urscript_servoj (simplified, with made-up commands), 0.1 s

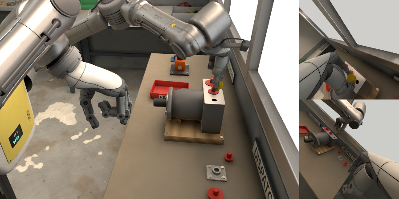R joints 104 84 -56 125 -83 90 -118, 435 -201 263, 0 0 -100, 100 9 0, 27, tips 14 21 134, 17 81 135, 7 47 80, -11 43 72. L joints 116 26 -94 68 91 -104 119, 740 37 218, 0 0 -100, -49 -87 0, 11, tips 15 -31 134, 16 -68 135, 7 -48 68, -11 -47 60. Torso joints 570. Base. Camera 506 -654 595, 3 85 -53, 100 -4 -1
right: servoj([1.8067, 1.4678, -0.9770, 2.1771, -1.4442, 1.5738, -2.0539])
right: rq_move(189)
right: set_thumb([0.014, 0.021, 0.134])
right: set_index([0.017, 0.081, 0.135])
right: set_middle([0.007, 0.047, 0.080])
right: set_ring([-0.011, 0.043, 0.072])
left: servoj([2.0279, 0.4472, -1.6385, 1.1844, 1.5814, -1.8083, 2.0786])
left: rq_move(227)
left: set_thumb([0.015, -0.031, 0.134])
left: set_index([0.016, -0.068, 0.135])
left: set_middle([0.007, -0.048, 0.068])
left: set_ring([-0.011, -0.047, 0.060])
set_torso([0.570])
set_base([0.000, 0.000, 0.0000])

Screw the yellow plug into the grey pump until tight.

right: servoj([1.8078, 1.4678, -0.9765, 2.1750, -1.4429, 1.5751, -2.0553])
right: set_thumb([0.013, 0.021, 0.134])
right: set_index([0.016, 0.081, 0.135])
left: servoj([2.0364, 0.4385, -1.7016, 1.1677, 1.6364, -1.7966, 2.1352])
left: rq_move(255)
left: set_thumb([0.016, -0.055, 0.126])
left: set_index([0.020, -0.045, 0.126])
set_torso([0.569])
set_base([0.000, 0.000, -0.0001])
